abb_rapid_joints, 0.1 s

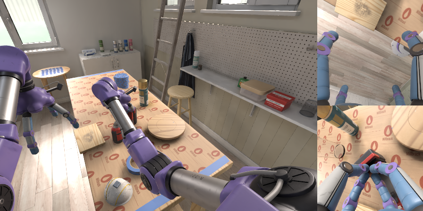R joints 47 -2 73 9 -117 -96, 789 -371 1042, 36 -48 -80, -48 65 -60, 14, tips 0 -17 178, 14 -2 177, 0 17 178, -14 -2 177. L joints 75 -21 40 62 -157 151, 737 6 1140, 0 0 -100, -42 -91 0, 195, tips 0 110 179, 110 0 179, 0 -110 179, -110 0 179. Camera 89 -55 1551, 66 -52 -54, -62 -78 0
T_ROB_R: MoveAbsJ [46.6,-1.6,73.4,9.3,-117.4,-95.7], vmax, fine, tool0;
T_ROB_R: g_MoveTo 13.9;
T_ROB_R: Set_thumb [0.0,-16.6,178.4];
T_ROB_R: Set_index [13.6,-2.2,177.0];
T_ROB_R: Set_middle [0.4,16.9,178.3];
T_ROB_R: Set_ring [-14.3,-2.4,177.3];
T_ROB_L: MoveAbsJ [75.2,-21.2,40.1,62.0,-157.0,150.8], vmax, fine, tool0;
T_ROB_L: g_MoveTo 195.4;
T_ROB_L: Set_thumb [0.0,109.8,178.8];
T_ROB_L: Set_index [109.9,0.0,178.8];
T_ROB_L: Set_middle [0.0,-109.9,178.8];
T_ROB_L: Set_ring [-109.9,0.0,178.8];

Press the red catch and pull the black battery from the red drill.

T_ROB_R: MoveAbsJ [46.5,-1.1,72.2,9.6,-116.4,-95.9], vmax, fine, tool0;
T_ROB_R: g_MoveTo 19.7;
T_ROB_R: Set_thumb [0.0,-21.6,180.4];
T_ROB_R: Set_index [21.5,1.9,181.0];
T_ROB_R: Set_middle [0.4,18.9,179.3];
T_ROB_R: Set_ring [-21.3,2.6,180.3];
T_ROB_L: MoveAbsJ [75.5,-21.1,39.4,61.2,-156.0,150.1], vmax, fine, tool0;
